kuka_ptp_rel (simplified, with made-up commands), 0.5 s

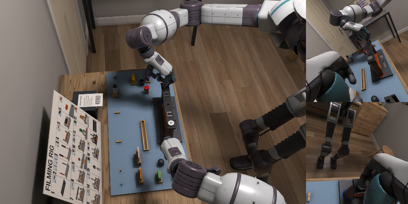R joints 98 37 -59 95 105 -107 -84, 667 -131 145, 9 -6 -99, -81 58 -11, 19, tips 24 31 133, 25 87 136, 8 54 92. L joints 116 69 -86 101 128 -59 -57, 688 287 189, 5 -20 -98, -21 96 -20, 18, tips 24 -31 133, 26 -85 135, 9 -54 93. Torso joints 405. Base. Camera 828 760 1167, -9 -60 -79, -99 13 1

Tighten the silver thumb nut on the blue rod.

R: PTP_REL {A1 2.03, A2 0.45, A3 -3.70, A4 0.32, A5 5.52, A6 3.07, A7 1.00}
R: GRIP(20.0)
R: SET_thumb({thumb_x 0.0, thumb_y -1.0, thumb_z 0.0})
L: PTP_REL {A1 -0.14, A2 0.09, A3 -0.04, A4 0.03, A5 0.06, A6 0.08, A7 -0.16}
L: GRIP(18.7)
SET_torso({t1 1.1})
